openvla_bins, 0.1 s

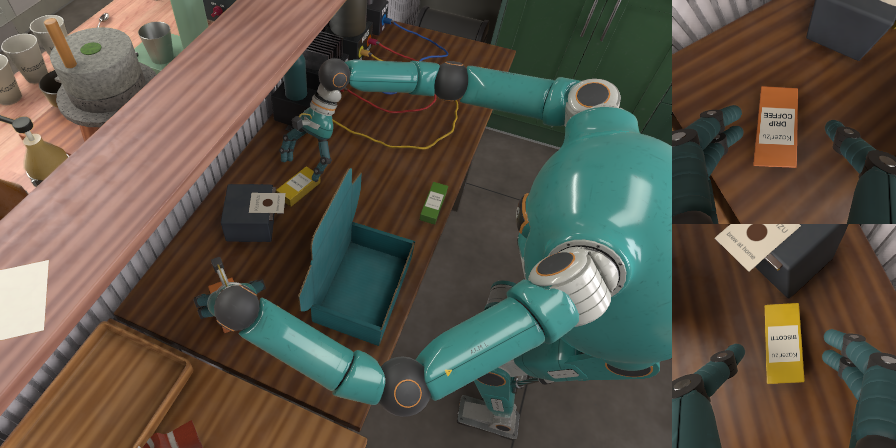R -85 -145 1284, -35 83 45, -74 -53 41, 80, tips 0 -49 146, 12 48 147, -12 48 147. L -219 144 1066, -25 4 97, 91 -33 25, 84, tips 0 51 146, 12 -50 147, -12 -50 147. Base. Camera 1808, 0 -61 -79

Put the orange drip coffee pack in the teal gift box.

126 135 133 129 127 127 141 128 128 128 128 128 128 128 128 128 126 131 135 128 128 128 153 128 128 128 128 128 128 128 128 128 128 128 128
